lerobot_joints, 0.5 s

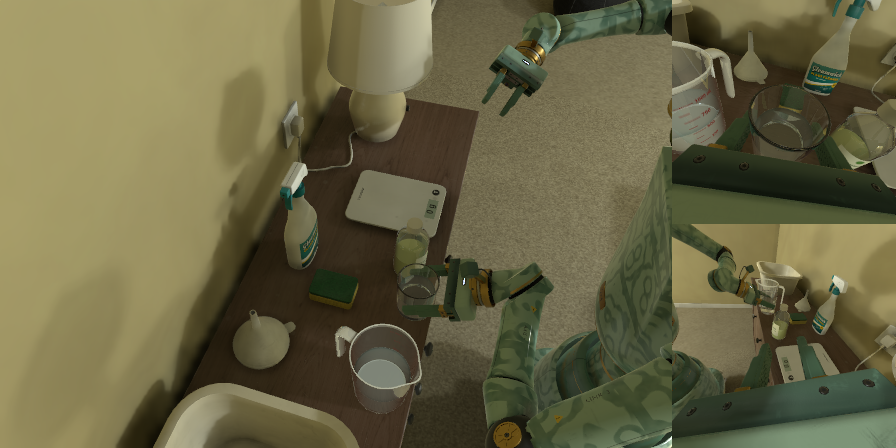R joints 54 94 -54 112 -33 58 -126, 437 -301 260, 32 89 -32, 91 -18 38, 36. L joints 66 34 -92 125 29 -117 -49, 511 115 111, 91 6 -41, 6 -100 -2, 76. Torso joints 290. Camera 469 672 998, 21 -59 -78, -95 -31 -2
{"right_j1.pos": 53.5, "right_j2.pos": 93.6, "right_j3.pos": -53.9, "right_j4.pos": 112.3, "right_j5.pos": -33.3, "right_j6.pos": 58.3, "right_j7.pos": -126.2, "right_grip.pos": 33, "left_j1.pos": 66.0, "left_j2.pos": 33.8, "left_j3.pos": -92.1, "left_j4.pos": 125.1, "left_j5.pos": 29.2, "left_j6.pos": -116.9, "left_j7.pos": -48.9, "left_grip.pos": 69, "t1.pos": 290.1}

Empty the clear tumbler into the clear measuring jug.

{"right_j1.pos": 53.4, "right_j2.pos": 93.5, "right_j3.pos": -54.0, "right_j4.pos": 112.3, "right_j5.pos": -33.3, "right_j6.pos": 58.1, "right_j7.pos": -126.4, "right_grip.pos": 33, "left_j1.pos": 72.1, "left_j2.pos": 40.1, "left_j3.pos": -81.2, "left_j4.pos": 134.2, "left_j5.pos": 41.8, "left_j6.pos": -117.1, "left_j7.pos": -53.1, "left_grip.pos": 60, "t1.pos": 291.3}
